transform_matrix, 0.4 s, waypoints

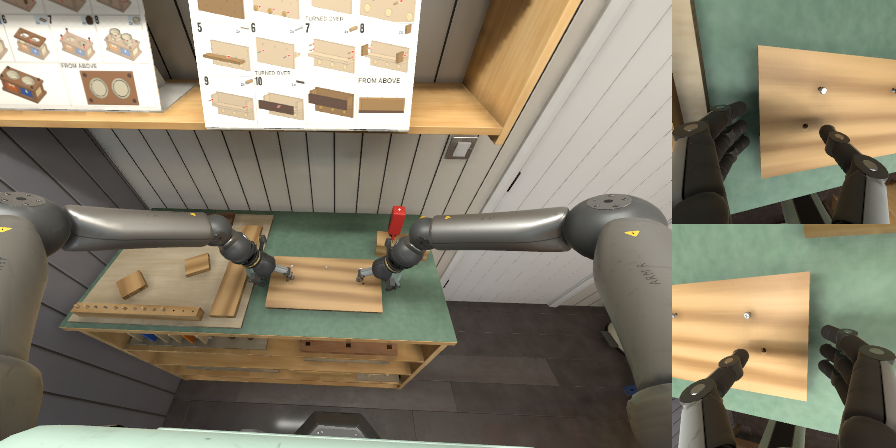R 557 -108 918, 18 24 -95, 5 -97 -23, 83, tips 0 -51 145, 23 50 147, 0 50 147, -23 49 147. L 557 222 915, 18 -25 -95, -6 -97 24, 84, tips 0 52 145, 23 -50 147, 0 -50 146, -23 -49 147. Base. Head 2 47. Camera 137 4 1641, 68 3 -73, 4 -100 0
right matrix: 0.982 0.050 0.184 0.557 0.005 -0.971 0.238 -0.108 0.191 -0.233 -0.954 0.918; gripper: 0.083; thumb: 0.000 -0.051 0.145; index: 0.023 0.050 0.147; middle: 0.000 0.050 0.147; ring: -0.023 0.049 0.147
left matrix: 0.981 -0.060 0.183 0.557 -0.013 -0.968 -0.249 0.222 0.192 0.242 -0.951 0.915; gripper: 0.084; thumb: 0.000 0.052 0.145; index: 0.023 -0.050 0.147; middle: 0.000 -0.050 0.146; ring: -0.023 -0.049 0.147
base: 0.000 0.000 0.000
head: 0.040 0.820

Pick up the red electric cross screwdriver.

right matrix: 0.967 -0.130 0.218 0.563 -0.180 -0.956 0.231 -0.112 0.178 -0.263 -0.948 0.958; gripper: 0.071; thumb: 0.000 -0.046 0.145; index: 0.023 0.044 0.147; middle: 0.000 0.043 0.147; ring: -0.023 0.043 0.147
left matrix: 0.984 -0.055 0.168 0.536 -0.014 -0.972 -0.233 0.227 0.176 0.227 -0.958 0.944; gripper: 0.058; thumb: 0.000 0.039 0.145; index: 0.023 -0.036 0.147; middle: 0.000 -0.035 0.147; ring: -0.023 -0.035 0.147
head: 0.038 0.820
